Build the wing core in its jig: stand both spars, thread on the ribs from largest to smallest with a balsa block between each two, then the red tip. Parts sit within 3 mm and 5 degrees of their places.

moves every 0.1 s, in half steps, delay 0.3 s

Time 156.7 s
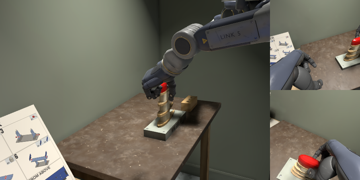C517 R526575504484595474414499551019t515521625i516568626m507544568r491540561l479539554e578538578 L518562428519590539590500456023t515480624i515427626m506457574r491460566l479461559e579500337

R502476500t500489500i500511500m500500502r499500502e488488500
R505458505t500481500i500519500l500500502e491482506
R513444534500490500500t500478500i500522500
R521436563500480500500
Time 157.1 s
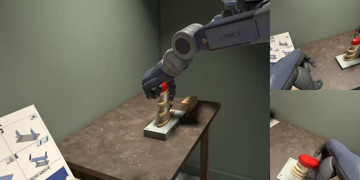C517 R526574504484595474414499551024t515520625i516574626m506543573r491540564l479539557e578538578 L518562428519590539590500456023t515480624i515427626m506457574r491460566l479461559e579500337

R527450582500476500500
R531468588500474500500
R531476592500472500500
R531478600500468500500
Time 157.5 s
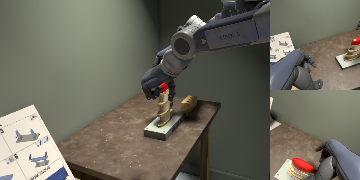C517 R528563511486595473410499544060t515496625i515599626m506543574r490540566l478539559e589531584 L517562428519590539590500456023t515480624i515427626m506457574r491460566l479461559e579501337

R528480596498470500500
R524484575498478502500e579494465
R517490543500486502500e539498480
R508496519e513500493
